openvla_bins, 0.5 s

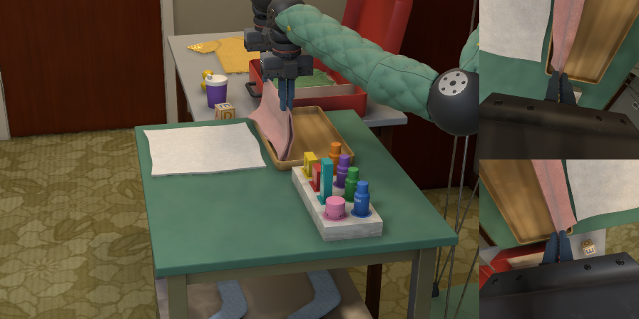R 70 -208 1988, 1 90 43, -99 8 -15, 4. L 106 -124 1808, 2 90 43, 99 -9 15, 4. Camera 805, -1 -90 -43

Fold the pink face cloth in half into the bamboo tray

172 158 151 128 128 128 3 172 157 151 128 128 128 2
